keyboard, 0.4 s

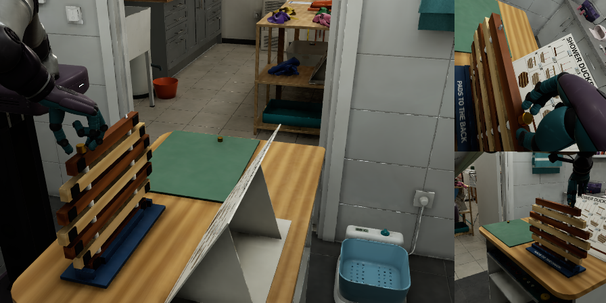R -288 390 831, 0 100 0, 83 0 56, 27, tips 15 26 124, 24 67 126, 7 68 125, -10 41 66, -21 39 59. Base. Camera 689, 0 44 90, 100 0 0

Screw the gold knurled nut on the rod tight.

> x13 thumb 0 2 0 index 0 -4 0 middle 0 -5 0
